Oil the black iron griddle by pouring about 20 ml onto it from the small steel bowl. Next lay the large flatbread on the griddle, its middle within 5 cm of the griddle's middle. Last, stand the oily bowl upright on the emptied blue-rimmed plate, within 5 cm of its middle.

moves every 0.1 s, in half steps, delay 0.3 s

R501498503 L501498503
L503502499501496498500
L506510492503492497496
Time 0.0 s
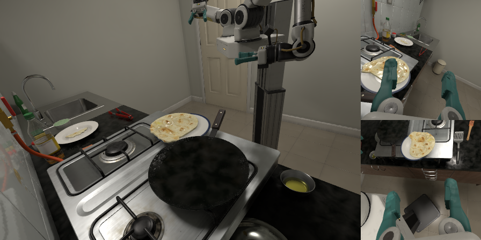C528 R522501521470573439410500544072e536483629 L548536427410507543543494590072e599463442

R501500503 L513524479509482495500
L521538465513472490495
L531554450517460485500
L538564438520450482495
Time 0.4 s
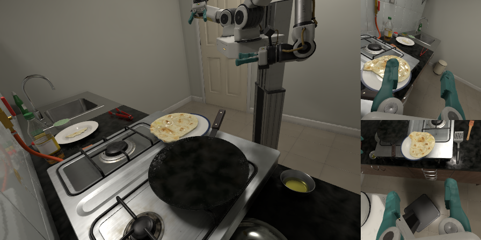C528 R523501522470573439410500544072e536483629 L549537425409507540540492591068e599463442

L543574431525444480500
L547578428525442480495e516534487
L549578427526440478500e506532485
L552578426526440478496
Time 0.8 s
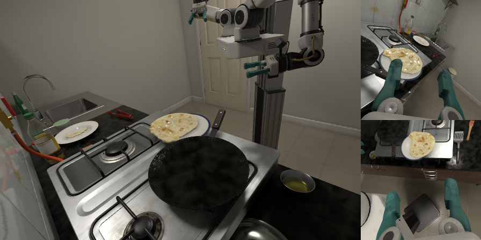C528 R523501521470573439410500544072e536483629 L555548415402513516513479597058e603468439

L552578426526438478500
L555580425526438478495e492528484
L554578427526440478500e485524483
L554580427527440476495
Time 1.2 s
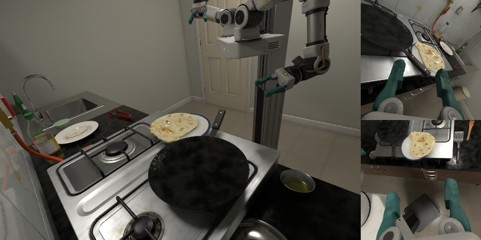C528 R523501521470573439410500544072e536483629 L564563401405525483474463589049e605475437

L550580430527440476500
L550582430525438476497
L548584431525438476500
L544584434526438478500
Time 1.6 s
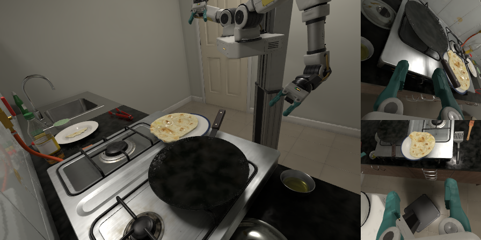C528 R523501521470573439410500544072e536482630 L574578387421542456439455565039e604481434

L540584439526440478500e478540485
L535586441526440478500e470546483
L527580450524446479500e464550483
L518568462520454482497
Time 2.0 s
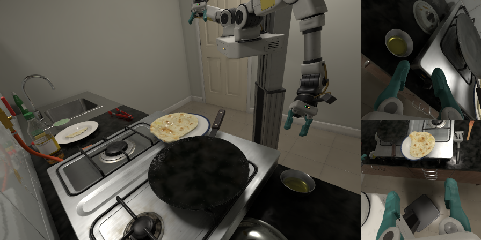C528 R523501521470573439410500544072e536482630 L583594374448560439415457529036e602488431

L511552474514466486497
L505534483510476491497
L502518490505486493497
hold
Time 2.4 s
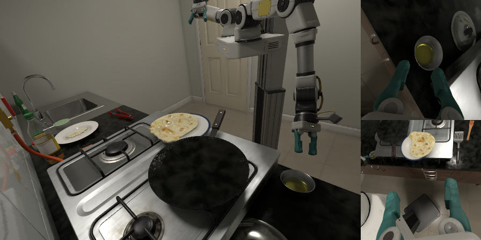C528 R523501521470573439410500544072e536483630 L588609365476574437406465494036e596497428

hold
L502498501
hold
hold
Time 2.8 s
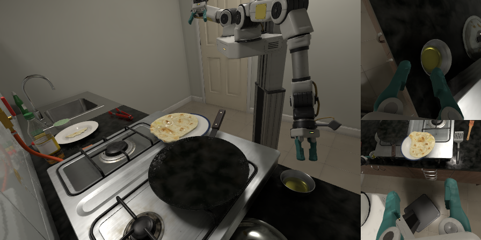C528 R523501521470573439410500544072e536483630 L588613363484577438406469486033e592501427

hold
hold
hold
L501496503
L500494504
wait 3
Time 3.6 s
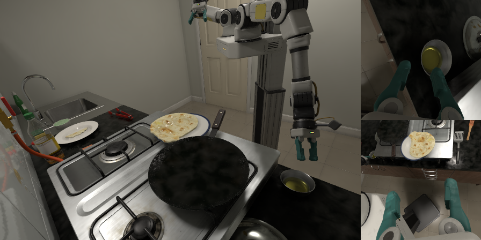C528 R523501521470573439410500544072e536483630 L588613363484577438406469486033e591501426

L500506496
L497514490
L493528480
L491538475502500501500
L491540470
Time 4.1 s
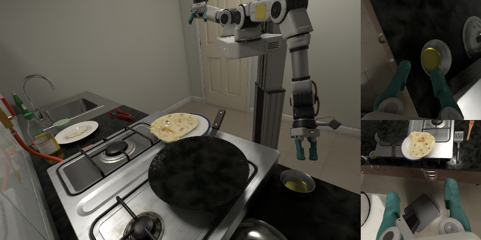C528 R523501522470573439410500544072e536483630 L588613363484577438406469486033e591501426

L492536473500500500497
L493532475
L493528480
L496520483
